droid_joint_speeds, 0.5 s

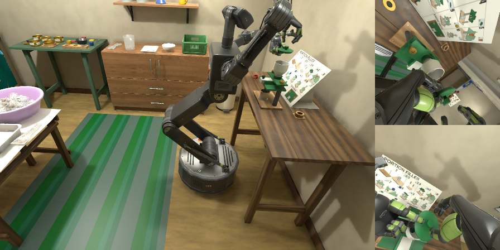R joints 154 13 -101 91 116 -91 80, 372 4 1198, 0 0 -100, 99 -14 0, 36, tips 15 21 125, 24 72 125, 6 72 125, -10 40 66, -21 39 59. L joints 96 58 -68 120 -45 52 -30, 369 32 1141, 0 -98 20, -2 20 98, 0, tips 15 -37 124, 24 -51 126, 5 -51 126, -10 -43 56, -22 -41 51. Torso joints 307. Base. Camera -157 -1244 1476, -2 80 -60, 100 5 3

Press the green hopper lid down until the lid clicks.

[-0.01, 0.04, 0.00, 0.09, -0.02, 0.05, 0.06, 0.63, 0.000, 0.000, 0.000, 0.000, 0.000, 0.000, 0.000, 0.000, 0.000, 0.000, 0.000, 0.000, 0.000, 0.000, 0.000, 0.00, -0.01, 0.00, 0.00, -0.01, 0.00, 0.00, 1.00, 0.000, 0.000, 0.000, 0.000, 0.000, 0.000, 0.000, 0.000, 0.000, 0.000, 0.000, 0.000, 0.000, 0.000, 0.000, 0.000, 0.000, 0.000, 0.000]
